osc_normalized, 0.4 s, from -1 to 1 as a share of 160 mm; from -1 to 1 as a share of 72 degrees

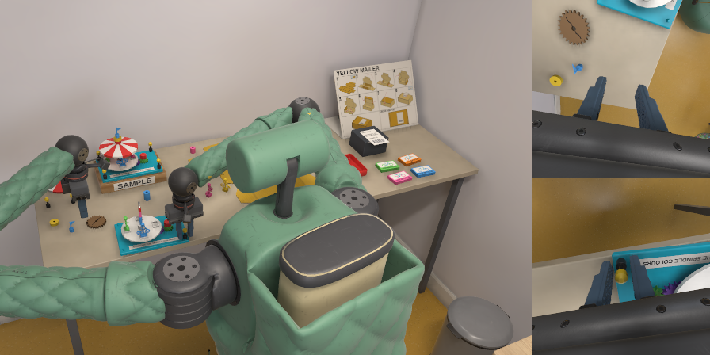R 517 28 32, 0 0 -100, 12 99 0, 24. L 647 299 152, 0 0 -100, -98 17 0, 40. Camera -625 568 1155, 65 -49 -58, -56 -83 6

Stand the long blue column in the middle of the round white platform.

[-0.001, 0.000, 0.055, 0.000, 0.000, 0.000, 0.57, -0.002, -0.005, 0.051, 0.000, 0.000, 0.000, 0.28]
